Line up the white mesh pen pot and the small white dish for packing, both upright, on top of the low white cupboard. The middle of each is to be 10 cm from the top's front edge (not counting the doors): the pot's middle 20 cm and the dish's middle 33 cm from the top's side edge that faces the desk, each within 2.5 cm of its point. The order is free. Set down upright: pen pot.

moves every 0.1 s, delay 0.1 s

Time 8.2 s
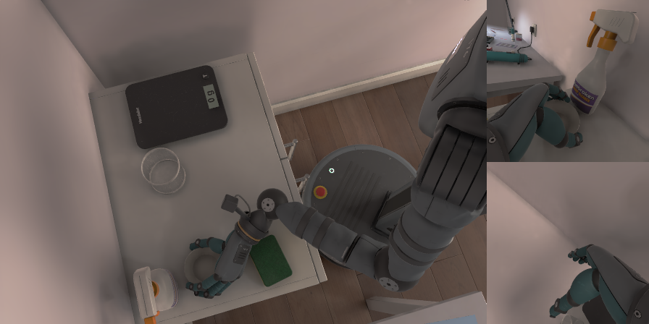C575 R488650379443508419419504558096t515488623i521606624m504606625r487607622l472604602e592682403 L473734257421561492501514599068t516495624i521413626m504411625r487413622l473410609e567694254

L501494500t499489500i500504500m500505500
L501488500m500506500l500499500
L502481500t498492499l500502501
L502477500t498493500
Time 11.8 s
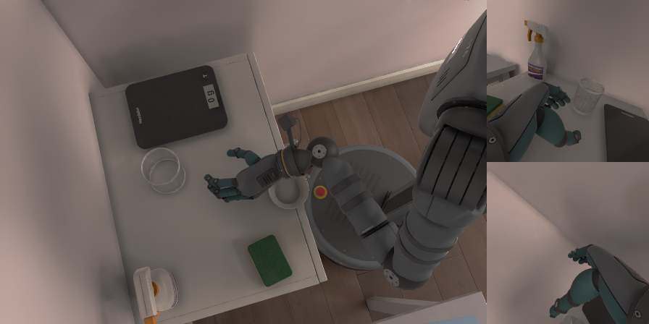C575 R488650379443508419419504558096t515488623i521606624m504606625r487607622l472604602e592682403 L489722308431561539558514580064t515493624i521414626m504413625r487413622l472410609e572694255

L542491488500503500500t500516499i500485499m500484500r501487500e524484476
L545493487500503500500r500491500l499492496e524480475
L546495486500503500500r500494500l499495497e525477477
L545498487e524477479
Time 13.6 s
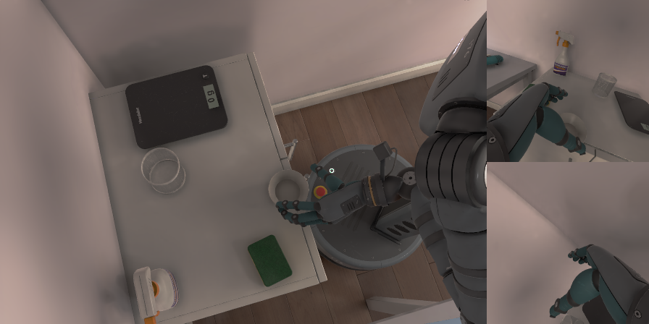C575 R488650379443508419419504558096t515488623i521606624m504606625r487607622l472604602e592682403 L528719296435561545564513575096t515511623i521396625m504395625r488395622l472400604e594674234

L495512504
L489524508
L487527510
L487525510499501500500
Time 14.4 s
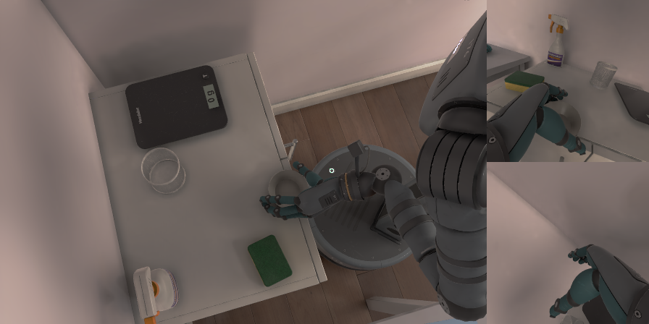C575 R488650379443508419419504558096t515488623i521606624m504606625r487607622l472604602e592682403 L520734302435561545565514575096t515511623i521396625m504395625r488395622l472400604e590684243

hold
hold
Lt500491501i500505501m500505500r500505500l500506503
Lt500485501i500511501m500511500r500511500l500511505
Lt500486501i500512500m500512500r500511500l500511504
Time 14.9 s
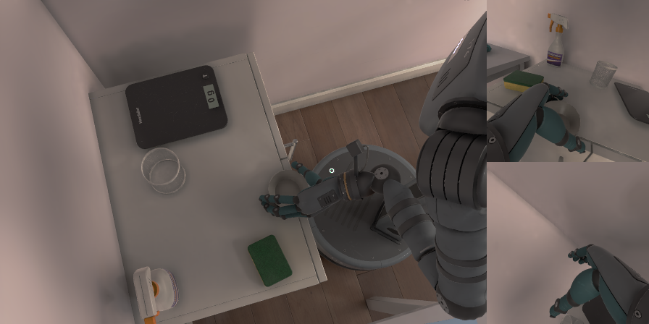C575 R488650379443508419419504558096t515488623i521606624m504606625r487607622l472604602e592682403 L520734302435562545565514575087t515503625i521402626m504400625r488401622l472405607e590684243

Lt500489500i500510499m500512500r500511500l500508502
Lt500501500i500509500m500512500r500511500l500499500
Lt500498500i500498500m500499500r500504500l500498500
Lt500492501i500498501m500498500r500499500
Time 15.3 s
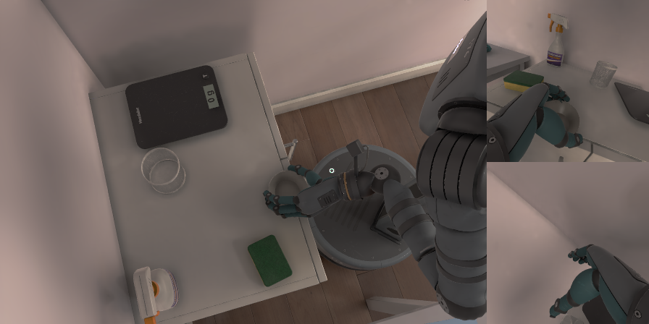C575 R488650379443508419419504558096t515488623i521606624m504606625r487607622l472604602e592682403 L520734302435562545565514575072t515499624i521413626m504411626r488413622l472409609e590684243

Lt500487500i500498500
L501497499t500490500i500502500m500501500r500501500
L501491499r500501500
L501484500t498495500m500503500r500502500e498497495
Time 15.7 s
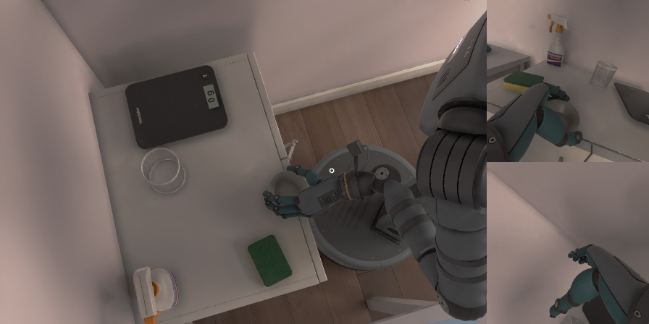C575 R488650379443508419419504558096t515488623i521606624m504606625r487607622l472604602e592682403 L520733302435562545565514575069t517493625i521411626m504408625r488410622l472409609e590684243

L501478500
L501481500
L501491500t497494500m500502500r500502500l501501500
hold
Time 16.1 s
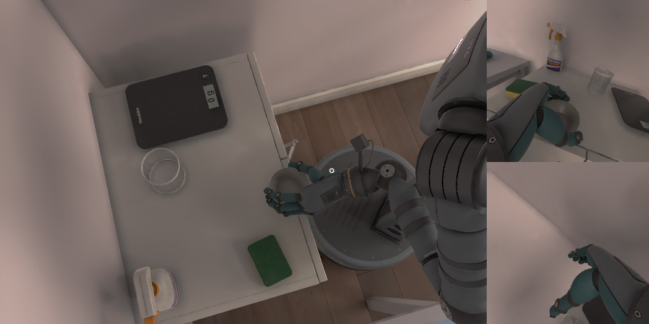C575 R488650379443508419419504558096t515488623i521606624m504606625r487607622l472604602e592682403 L520725302435562545565514575068t517493625i521412626m504408625r487410622l472409609e590682241

hold
hold
L491496507t496493500m500501500
L481492514
L472493520l502499500
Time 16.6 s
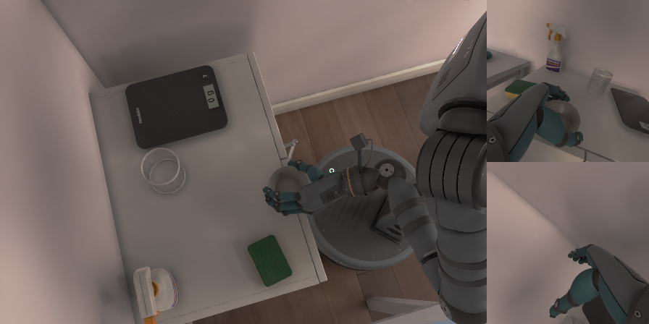C575 R488650379443508419419504558096t515488623i521606624m504606625r487607622l472604602e592682403 L519725303435562545565514575069t517494624i521412626m504409626r487411621l472411609e590683242

L466495525e478523526
L461497529e473524531
L459500530l501501500e471522535
L463507527501500500500t499494500l500502501e472517533
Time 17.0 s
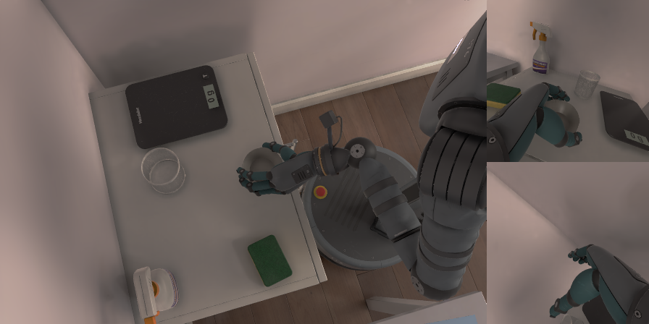C575 R488650379443508419419504558096t515488623i521606624m504606625r487607622l472604602e592682403 L503723314435562545565514575069t515494624i521412626m504408626r487410621l472409609e581692253

L470514522e476512528
L481519514e485507520
L492522506l501501500e492503512
L499518501
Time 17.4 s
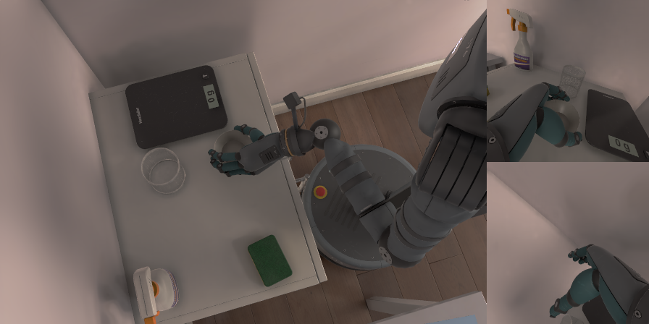C575 R488650379443508419419504558096t515488623i521606624m504606625r487607622l472604602e592682403 L490728325435561545565514575069t515494624i521412626m504408626r487410621l471409609e571698265

L501511500t499494500
hold
hold
L501500499r501503500
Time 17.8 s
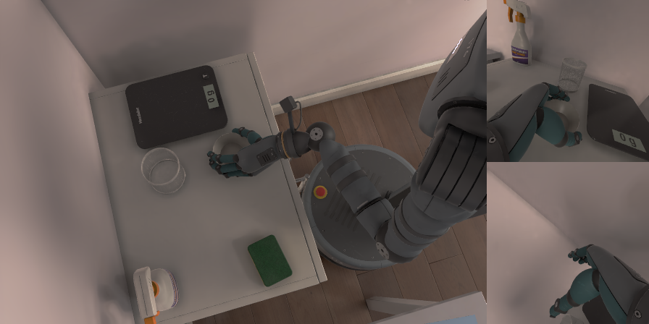C575 R488650379443508419419504558096t515488623i521606624m504606625r487607622l472604602e592682403 L489734325435561545565514575068t515493624i521412626m504408626r487410621l472410609e571698266

L501500499
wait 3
L500499499t500494500
hold
hold
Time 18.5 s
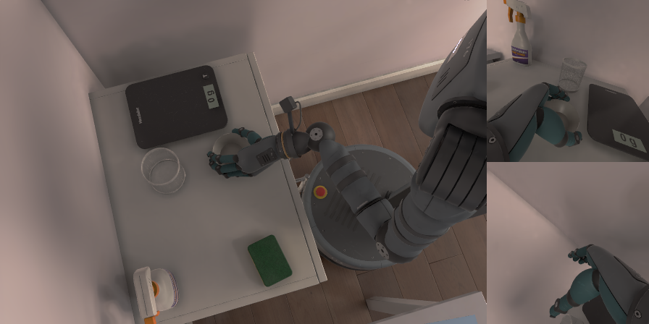C575 R488650379443508419419504558096t515488623i521606624m504606625r487607622l472604602e592682403 L489734325435561545565514575068t516493624i521412626m504408626r488410621l472410609e571698266

hold
Lt499498500m500501500r500501500
Lt499500500m500501500r500500501
Lt500501500i500499500m500499500r500499500
Lt500501500i500498500m500498500r500498500l500499500
Lt500502500i500497500m500497500r500498500l501500500
Lt500503500i500496500m500496500r500497500l501499500
Lt499511500i500491500m500492500r500492500l500490496
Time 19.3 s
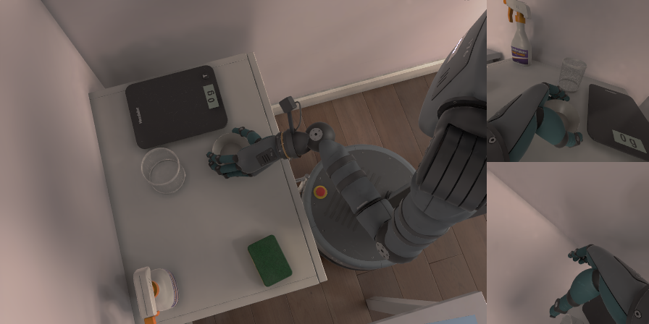C575 R488650379443508419419504558096t515488623i521606624m504606625r487607622l472604602e592682403 L489734325435561545565514575073t516496624i521409626m504406626r488407621l472410609e571698266

Lt499518498i500487499m500489500r500491500l500488495
Lt499514499i500491499r500492500l500490495
Lt500506499i500496499m500496499r500494500l500494497
Lt500500501i500499500
